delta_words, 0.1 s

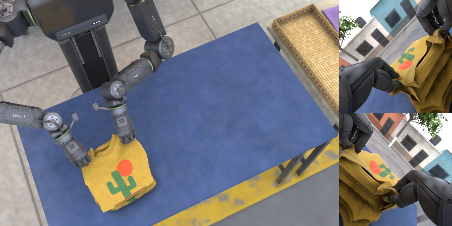R -355 1360 475, 18 96 -19, 64 -27 -72, 1, tips 13 27 104, 18 41 105, 3 40 106, -11 38 102, -23 39 92. L -220 1363 552, 8 96 -25, -29 27 92, 0, tips 13 -31 104, 18 -42 105, 3 -39 106, -11 -38 102, -24 -40 91. Base. Camera 2268, -4 90 44, 100 4 0

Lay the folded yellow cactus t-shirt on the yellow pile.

R left 3 down 16 away 6 tipaway 0 close 1t506543473i495475485m501485491r500500500l500501500 L left 3 down 15 away 4 tipaway 0t507459472i495526484m502513492r500500500l500500500 B500500500
